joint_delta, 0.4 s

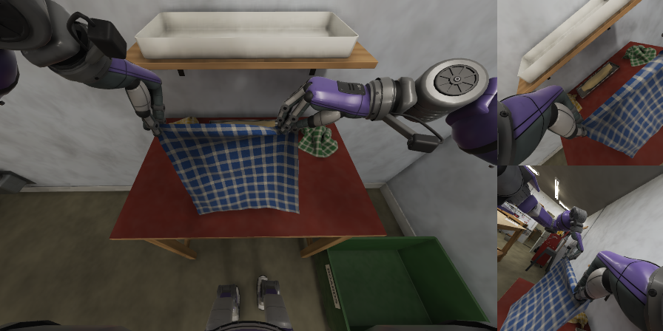R joints 83 75 -75 128 140 -30 -58, 356 -76 339, 13 59 -80, 18 78 61, 0, tips 10 42 125, 18 48 125, 3 53 128, -13 47 122. L joints 93 62 -58 136 78 -98 63, 358 180 341, -15 1 -99, -98 10 15, 0, tips 13 -37 126, 17 -51 125, 5 -48 124, -12 -47 122. Torso joints 522. Base. Head 0 54. Camera 100 0 568, 58 0 -81, 0 -100 0

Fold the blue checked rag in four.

R500500501499502499499500t507526489i502486494m502489494r500500500 L500499500499500500499500t505472489i503516494m500504498 B501500500 E500500
